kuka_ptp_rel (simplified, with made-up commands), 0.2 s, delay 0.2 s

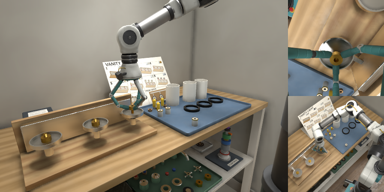R joints 87 29 -116 85 -91 63 -114, 518 -85 92, 0 0 -100, 98 -17 0, 22, tips 0 -16 166, 15 9 166, -16 9 167. Torso joints 511. Base. Camera 36 349 369, 66 -69 -30, -73 -68 -3

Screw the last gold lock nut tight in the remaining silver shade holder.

PTP_REL {A1 -0.30, A2 -0.22, A3 -0.03, A4 -0.07, A5 -0.56, A6 0.02, A7 11.91}
GRIP(6.4)
